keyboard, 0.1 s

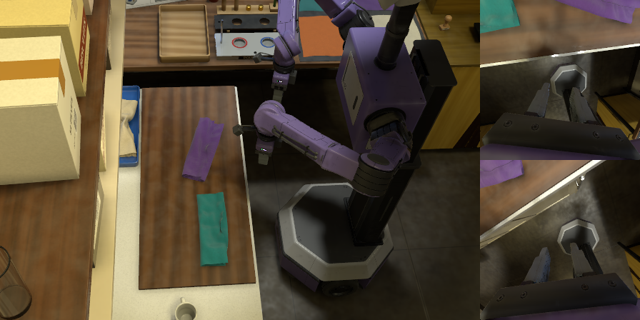R 210 1423 1294, -2 99 -12, 21 12 97, 41. L 160 1422 1057, 3 99 12, 21 -12 97, 41. Base. Camera 1540, 5 81 59, 100 -6 0

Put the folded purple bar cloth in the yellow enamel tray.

B 8 0 0.0
